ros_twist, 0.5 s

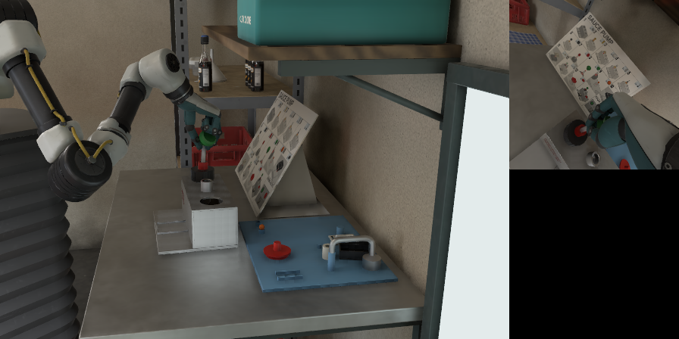R 395 -334 193, 1 -1 -100, 97 -25 1, 0, tips 16 40 123, 23 48 123, 5 56 124, -10 43 56, -22 41 51. Base. Camera -487 -1278 517, 72 63 -29, 66 -75 0

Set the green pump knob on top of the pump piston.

twist: {linear: {x: -0.001, y: 0.000, z: -0.023}, angular: {x: 0.00, y: 0.00, z: 0.00}}
gripper: {position: 0.000}
thumb: {thumb_x: -0.002, thumb_y: -0.041, thumb_z: 0.016}
index: {index_x: 0.004, index_y: 0.013, index_z: 0.004}
middle: {middle_x: -0.002, middle_y: 0.033, middle_z: 0.017}
ring: {ring_x: 0.000, ring_y: 0.000, ring_z: 0.000}
little: {little_x: 0.000, little_y: 0.000, little_z: 0.000}
cmd_vel: {linear: {x: 0.000, y: 0.000}, angular: {z: 0.000}}
